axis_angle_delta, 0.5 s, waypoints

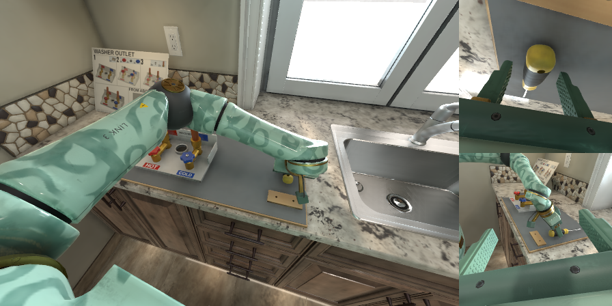R 340 -294 266, 30 95 -7, 91 -27 31, 110. L 548 -13 42, 53 5 -85, -11 99 -1, 60. Base. Camera 140 31 471, 67 27 -69, 38 -93 0

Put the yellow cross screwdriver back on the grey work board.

right position: 0.0 0.0 0.0
left position: -3.1 -0.3 8.6; rotation: 0.00 0.95 -0.32 0.1
base: 0.0 0.0 0.0
